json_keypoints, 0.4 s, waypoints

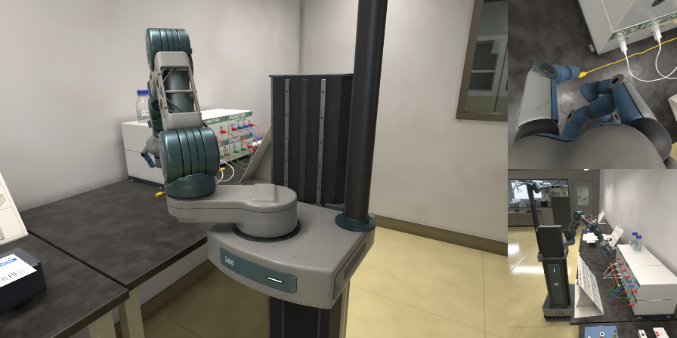R -128 -580 925, -27 -41 -87, -49 84 -24, 9, tips 0 -42 157, 3 0 151, 0 -13 138, 23 0 98. Base. Camera 607 357 1250, -78 -55 -29, -57 82 -2
{"arm": {"points": [-95.1, -529.9, 1029.1, -120.7, -591.8, 928.5, -135.1, -567.4, 921.4], "thumb": [0.0, -41.5, 157.2], "index": [2.9, 0.0, 151.1], "middle": [0.0, -13.2, 137.7], "ring": [23.3, 0.0, 97.9]}, "base": [0.0, 0.0, 0.000]}

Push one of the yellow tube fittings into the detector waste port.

{"arm": {"points": [-45.9, -564.6, 959.1, -107.7, -614.0, 866.9, -113.5, -578.2, 859.1], "index": [-11.0, 0.0, 141.0], "middle": [0.0, -5.7, 144.5], "ring": [23.3, 0.0, 97.8]}, "base": [0.6, 0.0, -0.001]}
